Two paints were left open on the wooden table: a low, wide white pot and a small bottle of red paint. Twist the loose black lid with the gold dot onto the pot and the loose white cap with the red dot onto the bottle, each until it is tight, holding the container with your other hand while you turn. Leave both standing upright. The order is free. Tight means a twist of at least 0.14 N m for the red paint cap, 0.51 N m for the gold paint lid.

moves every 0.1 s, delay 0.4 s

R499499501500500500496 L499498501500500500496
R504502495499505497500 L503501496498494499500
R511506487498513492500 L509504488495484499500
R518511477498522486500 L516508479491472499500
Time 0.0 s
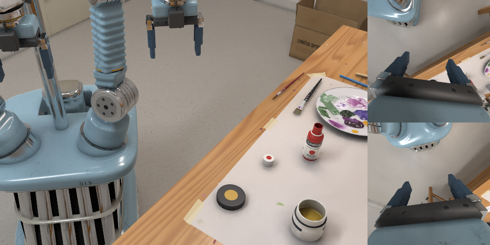C541 R416626432500600500599500513094e356608467 L496626456500600500599500512094e449605508

R524515469499529481500 L522511473487464499500
R528517464501533478500 L525513468485459500500e494499487
R529518462503533477500 L526513467484457502500
R530517462505533476500 L526512467483457504500
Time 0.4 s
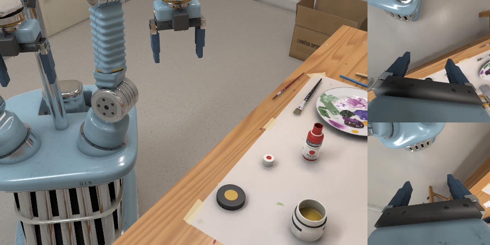C541 R420629427509600498599491496090e355608466 L499628452501600494595500532090e449605507

R529516463506532475500 L526512468482458505500
R528515464508531474500 L526511468481459507500
R528515463511529474500 L525511467481460509500e500500486
R528515463514528473500 L525511467480461511500e502501485
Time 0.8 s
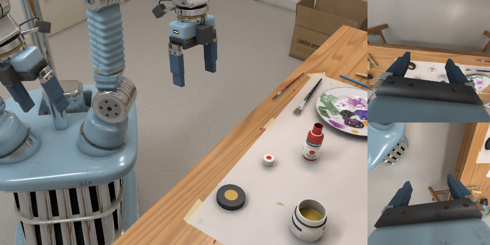C541 R432637412536593491580464453090e352608464 L510634438508597476561514578090e448605501

R528516462515526472500 L526512467479462513500e504501486
R527515463517525472500 L526511468478463515500
R527514463519523472500 L526510468478463516500
R527515462521521471500 L526511468477464518500
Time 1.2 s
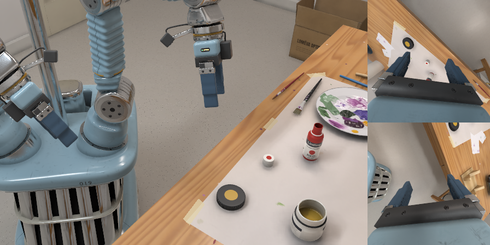C541 R445644397561577484538453420090e351609461 L521640425515590459507541591090e449605496

R527515462521519470500 L526511467477466520500
R522512467519515474500 L525510468476468522500
R516509474516511479500 L525509468475469523500
R509504484511507486500 L525510468475470524500e527505496
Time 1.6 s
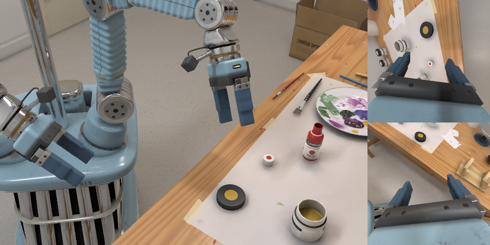C541 R456651382581555479495472404090e354612452 L532645411522579442453560565090e454605491

R504500494 L525510469475472526500e533507499
L525510471475475526500e544511509
L523508474477478525500e557518523
L520505476478481523500e561524526
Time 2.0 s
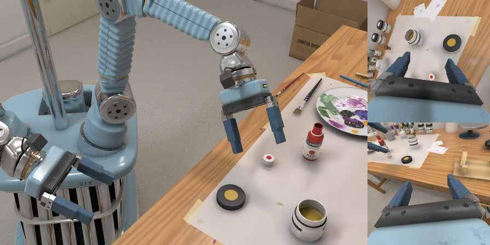C541 R464655371590536475474499403090e355618441 L542650398526565429416552516090e464607490

L517501479480485519500e549522517
L509504480485490515500e533517503
R498499500 L506502490492494508500e516509499
Le506504499
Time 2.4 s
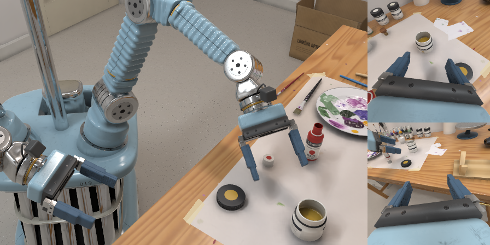C541 R464655371590534475473500404090e354619440 L553654388531551420405518474090e484613497

L499498500499499500500
hold
hold
hold
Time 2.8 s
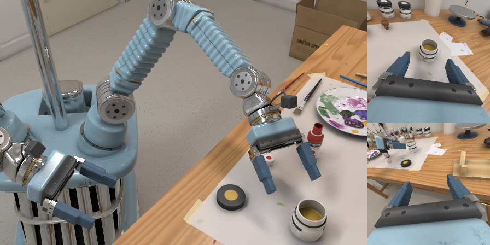C541 R464655371591534475473500404090e354619440 L556656382532544416407500464090e492618497

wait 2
R499498501 L498497502
R499497502 L498496503
L498496503
R499497501
hold
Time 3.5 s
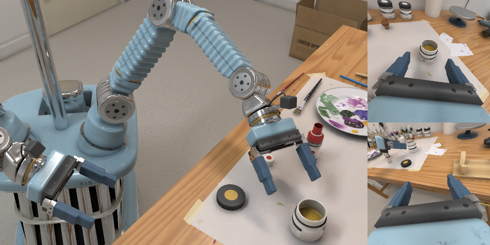C541 R464655371591534475473500404090e354619440 L556656382533544416407500464090e492618497

hold
L502504494
L505512487
L507518479
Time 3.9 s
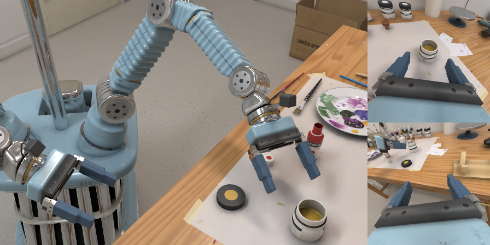C541 R464655371591534475473500404090e354618440 L556656383533544416407500464090e492617498

L508517476500500500500
L507515475
L507511478
L506508483
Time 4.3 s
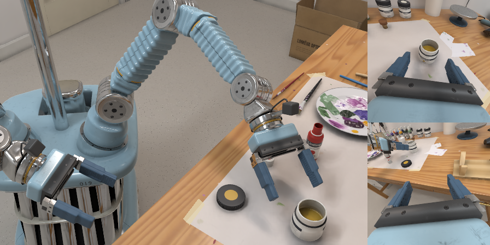C541 R464655371591534475473500404090e354618440 L558660378533544416407500464090e497621494

L504504488
L502501494
hold
hold
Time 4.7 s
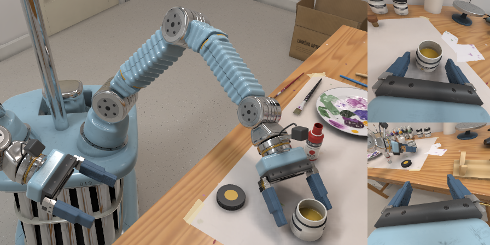C541 R464655371591534475473500404090e354618440 L561666368532544416407500464090e502626486

L499498501
hold
L499498501500500500460
L499498501500500500460
L499498501500500500460
hold
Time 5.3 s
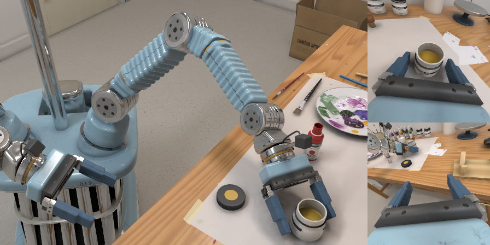C541 R464655371591534475473500404090e354618440 L562667367533544416407500464090e503627484

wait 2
L499497501500500500460
L499497501500500500460
L499498501500500500490
L500498501500500500490
L497494501500500500490
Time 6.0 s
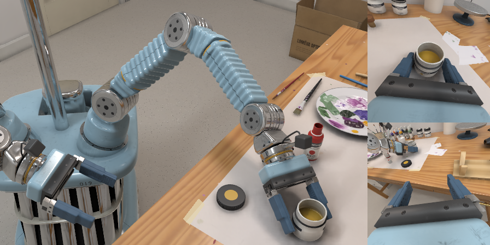C541 R464655371591534475473500404090e354618440 L562667367532544416407500464061e503627484

L492486502
L480482502499498499500
L469485504500497499500e468477500
L463489505500496500500
L472491506500497500500
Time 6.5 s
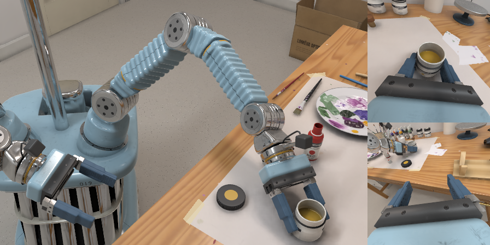C541 R464655371591534475473500404090e354618440 L561666367532544416407500464060e502626484

L481494505500498500500
L487497503500498500500
L486496502
L485496502500499500500
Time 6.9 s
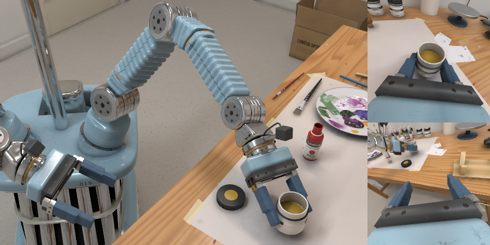C541 R464655371591534475473500404090e354619440 L549662368536544418408500460060e489617485

L487496503501499500500
L486496502500498500500
L485496502
L484496502500498500500
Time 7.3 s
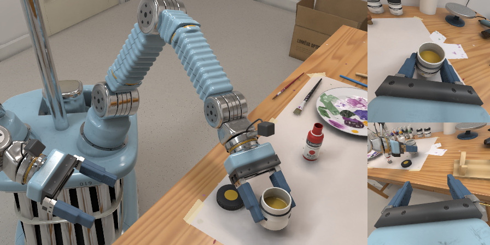C541 R464655371591534475473500404090e354619440 L544661369538544418409500458060e484614486

L484496503
L483496503500498499500
L484496503
L483496503500498499500
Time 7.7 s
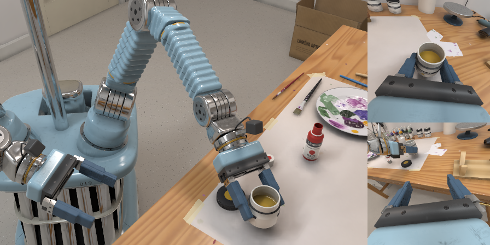C541 R464655371591534475473500404090e354619440 L538660370539544419410500456060e478612485

L482498504500498500500
L469500505500497500500
L457503506500495500500
L451504507500494499500
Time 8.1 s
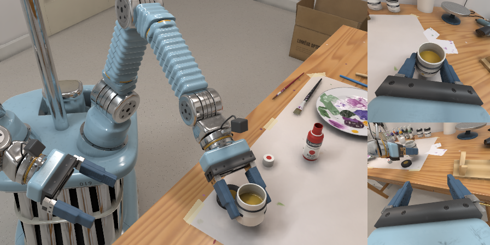C541 R464655371591534475473500404090e354619440 L532660370541544420411500454060e470609484

L453506508500494500500
L459509507500495500500
L467510505e466503497
L481511503501498500500e486502498
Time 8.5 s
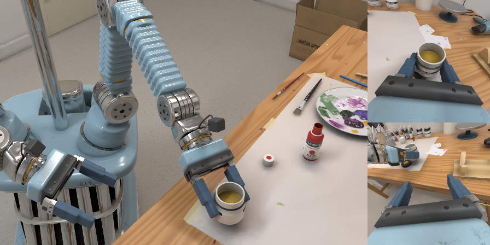C541 R464655371591534475473500404090e354619440 L519661372545544422414500449060e451607482

L493508502e499500498
L499504501500500500500e503500498
hold
L499499501
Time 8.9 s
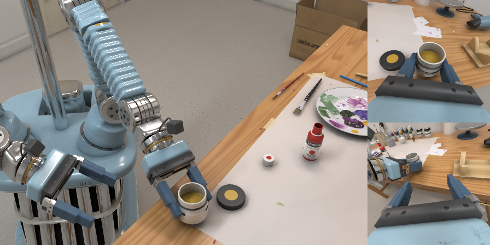C541 R464655371591534475473500404090e354619440 L504665374550544425417500445060e437607481

hold
hold
hold
hold
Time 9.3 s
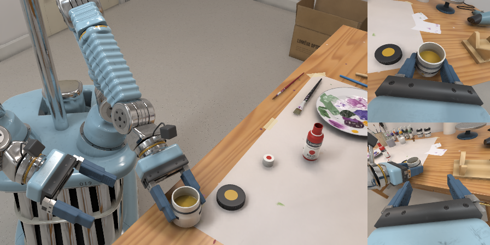C541 R464655371591534475473500404090e354619440 L503667374550544425417500444060e438607481

L500498500
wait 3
L500498501500500500530
hold
hold
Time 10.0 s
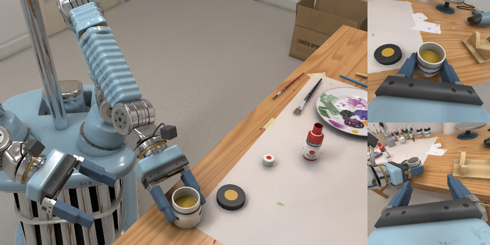C541 R464655371591534475473500404090e354619440 L503667374550544425417500444060e438607481

hold
L498497502
L494493509
L490488517501500500500
L487483525504502499500
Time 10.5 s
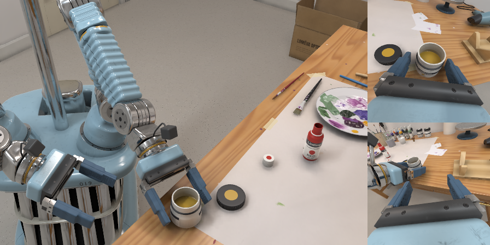C541 R464655371591534475473500404090e354619440 L504667374550544425417500444090e438607481

L490481528510506498500e473502521
L500484524519511497500e481503507
R503499502 L511488518526515495500e495502491
R514501506 L520494514530517494500e512500481
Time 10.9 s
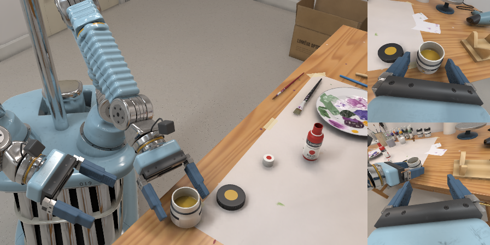C541 R464655371591534475473500404090e354619440 L501664378550545426417501444090e432607487

R528502512 L522496512531518495500e524499477
R542504517 L522498508530519497500
R548504519 L521499504529520497500
R543504517 L521500501528522499500
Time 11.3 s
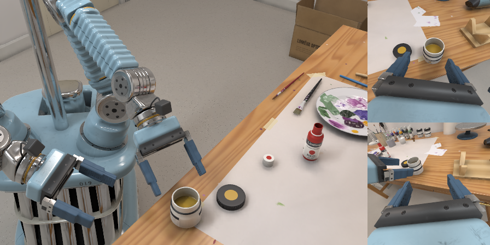C541 R465655371591534475473500404090e356619440 L502659387541562433409519462090e429608487

R530502513 L521501499527523500500
R515500507 L522500498525524502500
L521500496524525504500
L520500495523526507500
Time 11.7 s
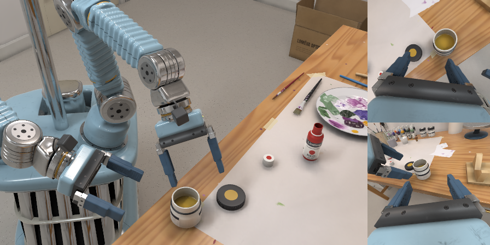C541 R482657378591535475473500404090e367621440 L511659390529584455405532499090e445608476

L519502495521525508500
L516502496516521508500
L511502498511515507500
L505501500506508504500
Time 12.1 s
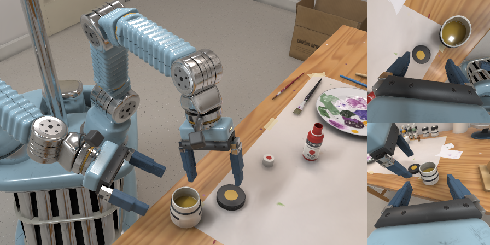C541 R488658380591534475473500404090e370622440 L519659388514597480411521541090e463617457

L501500500502503502500
hold
hold
hold
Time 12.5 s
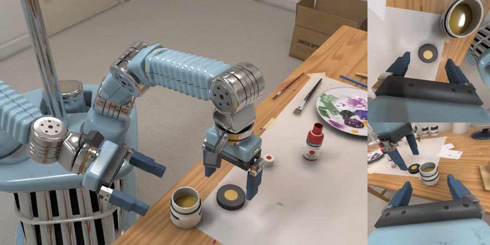C541 R488658380591534475473500404090e370622440 L526660387501600500425501566090e478633443

hold
hold
hold
L498499501
